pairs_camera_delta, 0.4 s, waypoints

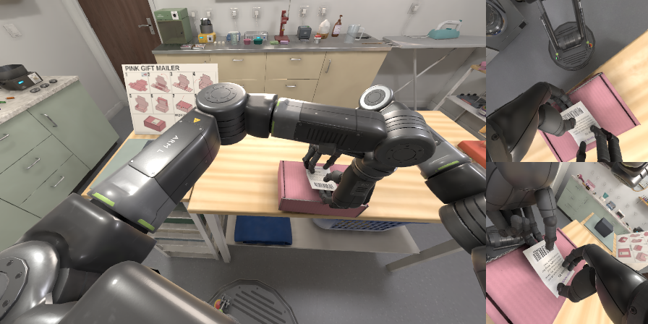R 242 17 538, 0 72 69, -98 13 -14, 34, tips 15 23 124, 24 71 125, 6 71 125, -10 40 66, -22 39 60. L 231 67 467, 2 1 100, 10 -100 1, 20, tips 15 -29 125, 24 -64 125, 6 -65 125, -10 -40 66, -21 -39 60. Base. Head 24 44. Camera 1354, -3 -68 -74

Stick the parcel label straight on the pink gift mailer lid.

R: position x=+0 y=-7 z=-5 rotation rx=-0.4 ry=-0.2 rz=+0.3 grip=-15 thumb thumb_x=+1 thumb_y=+12 thumb_z=-2 index index_x=-1 index_y=-6 index_z=-1 middle middle_x=+0 middle_y=-6 middle_z=-2 ring ring_x=+0 ring_y=+0 ring_z=-3 little little_x=+1 little_y=+0 little_z=-2 | L: position x=+0 y=-1 z=+1 rotation rx=-0.1 ry=+0.0 rz=+0.0 thumb thumb_x=+0 thumb_y=+0 thumb_z=+0 index index_x=-1 index_y=+0 index_z=+0 middle middle_x=+0 middle_y=+0 middle_z=+0 ring ring_x=+0 ring_y=+0 ring_z=+0 little little_x=+0 little_y=+0 little_z=+0 | base forward=+0 left=+0 turn_left=+0.0
